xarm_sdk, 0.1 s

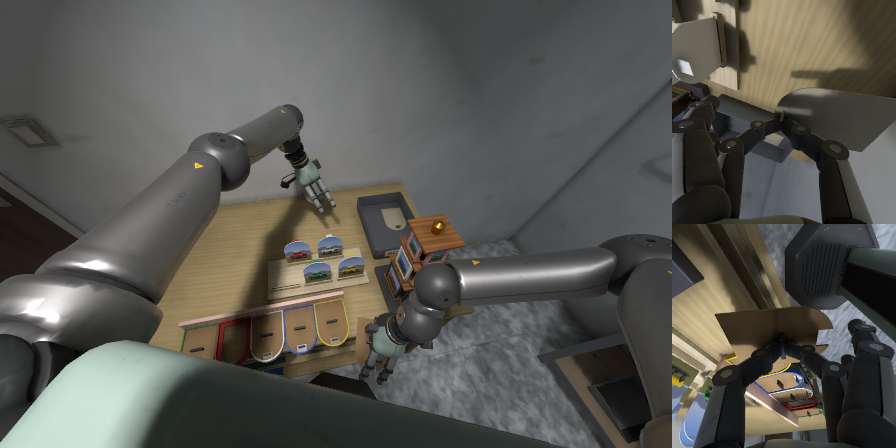R 286 -53 91, -1 23 -97, -100 -6 0, 0, tips 0 -11 143, 23 78 145, 0 7 144, -23 78 146. L 720 194 171, 1 -37 -93, 81 54 -21, 0, tips 0 5 143, 23 -78 145, 0 -9 145, -23 -87 142. Base. Head 11 50. Camera 133 16 744, 63 13 -77, 20 -98 0
right.set_servo_cartesian([285.7, -52.9, 91.4, -179.9, 13.4, -86.8])
right.set_gripper_position(2)
right.move_thumb(0.0, -11.1, 143.0)
right.move_index(23.0, 78.1, 145.4)
right.move_middle(0.0, 6.8, 144.4)
right.move_ring(-23.0, 77.6, 145.6)
left.set_servo_cartesian([719.8, 193.8, 170.7, -167.4, 17.8, 127.7])
left.set_gripper_position(0)
left.move_thumb(0.0, 5.0, 142.8)
left.move_index(23.0, -77.7, 144.5)
left.move_middle(0.0, -9.5, 144.5)
left.move_ring(-23.0, -86.7, 141.5)
base.move(0.0, 0.0, 0.0)
head.move(11.2, 50.0)

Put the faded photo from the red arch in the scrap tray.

right.set_servo_cartesian([285.4, -53.4, 91.5, -179.8, 13.4, -86.8])
right.set_gripper_position(0)
right.move_thumb(0.0, -1.0, 138.4)
right.move_index(23.0, 78.0, 145.4)
right.move_middle(0.0, -11.1, 134.4)
right.move_ring(-23.0, 77.5, 145.6)
left.set_servo_cartesian([719.6, 193.2, 171.1, -167.5, 17.8, 127.7])
left.move_thumb(0.0, -10.9, 133.6)
left.move_index(23.0, -77.8, 144.4)
left.move_middle(0.0, 15.4, 131.4)
left.move_ring(-23.0, -89.2, 139.8)
base.move(7.8, -28.7, -6.3)
